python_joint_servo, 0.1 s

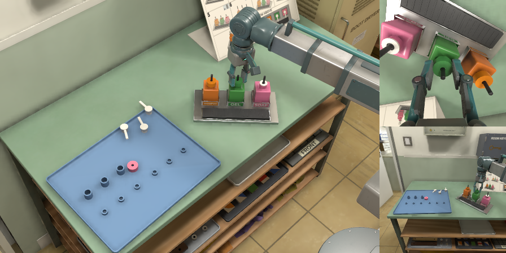R joints -12 93 85 85 0 -93 31, 665 133 111, 0 0 -100, 32 95 0, 31. Torso joints 612. Base. Camera -8 992 1184, 46 -44 -77, -68 -73 1
arm.servo_j([-0.213, 1.628, 0.085, 0.085, 0.002, -1.626, 0.538])
arm.gripper.move(0.031)
torso.move(0.612)
base.move(0.000, 0.000, 0.000)

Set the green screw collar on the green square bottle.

arm.servo_j([-0.213, 1.626, 0.085, 0.085, 0.000, -1.623, 1.071])
arm.gripper.move(0.021)
